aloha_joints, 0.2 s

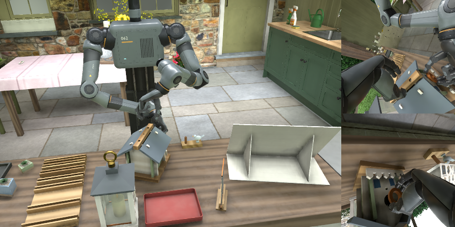R joints 35 20 -93 89 -34 -77 -21, 486 31 926, 92 -39 1, 28 65 -71, 41, tips 17 15 124, 26 74 124, 6 73 125, -14 43 56. L joints 32 24 -26 108 67 -88 -66, 535 13 1072, 32 -13 -94, 39 92 0, 44, tips 17 -17 123, 26 -77 125, 6 -77 124, -13 -40 67. Torso joints 795. Base. Camera 1574 -22 1640, -87 11 -47, 15 99 -3
[0.558, 0.420, -0.453, 1.893, 1.177, -1.528, -1.155, 0.46, 0.017, -0.017, 0.123, 0.026, -0.077, 0.125, 0.006, -0.077, 0.124, -0.013, -0.040, 0.067, 0.603, 0.353, -1.620, 1.560, -0.588, -1.345, -0.359, 0.43, 0.017, 0.015, 0.124, 0.026, 0.074, 0.124, 0.006, 0.073, 0.125, -0.014, 0.043, 0.056, 0.795, 0.000, 0.000, 0.000]

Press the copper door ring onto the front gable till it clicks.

[0.551, 0.406, -0.478, 1.845, 1.179, -1.501, -1.208, 0.46, 0.016, -0.016, 0.124, 0.026, -0.077, 0.125, 0.006, -0.077, 0.124, -0.013, -0.040, 0.067, 0.602, 0.353, -1.619, 1.560, -0.587, -1.344, -0.359, 0.28, 0.019, 0.037, 0.120, 0.025, 0.062, 0.122, 0.006, 0.062, 0.122, -0.013, 0.043, 0.056, 0.795, 0.000, 0.000, 0.000]
